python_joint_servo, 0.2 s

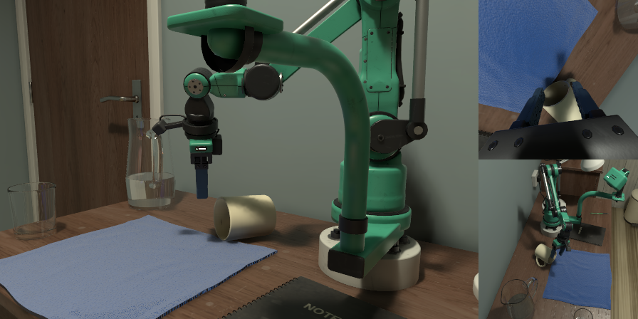R joints -27 2 129 -17 86 164, 269 78 108, 20 -23 -95, 66 -69 30, 43. Camera -166 543 248, 60 -79 -15, -80 -60 1
arm.servo_j([-0.471, 0.030, 2.245, -0.301, 1.501, 2.861])
arm.gripper.move(0.043)

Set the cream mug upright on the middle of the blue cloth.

arm.servo_j([-0.544, 0.175, 2.314, -0.413, 1.618, 2.868])
arm.gripper.move(0.046)
